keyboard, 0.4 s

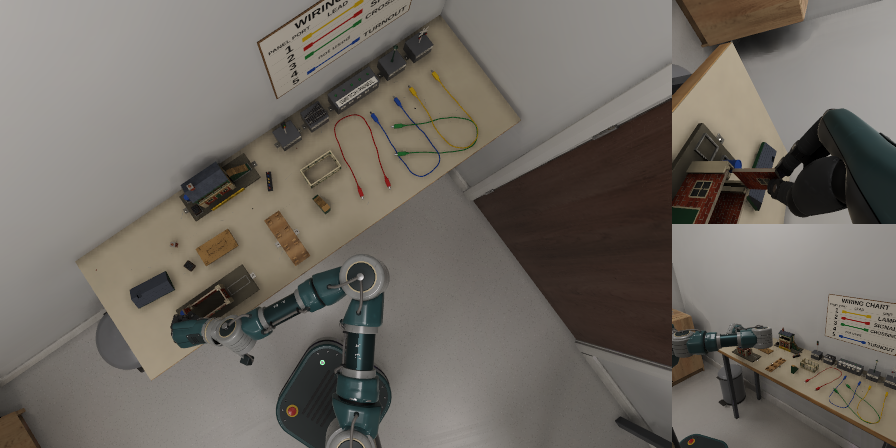R -387 1171 -122, -41 79 45, -84 -14 -53, 0, tips 15 37 125, 17 51 125, 6 45 63, -10 43 56, -22 42 50. Base. Camera 1277, 0 99 10, 100 0 0

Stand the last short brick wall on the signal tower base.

> f10
